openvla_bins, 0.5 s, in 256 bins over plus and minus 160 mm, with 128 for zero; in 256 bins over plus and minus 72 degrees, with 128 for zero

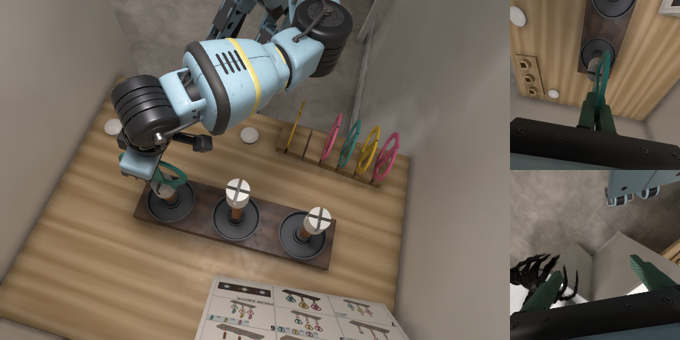R -436 -822 778, -7 38 92, 66 71 -24, 110. L -198 -10 609, -27 32 91, -25 89 -39, 5. Base. Camera 834, 7 -38 -92

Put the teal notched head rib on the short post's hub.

128 128 128 128 128 128 255 128 131 135 128 128 128 0 128 128 128
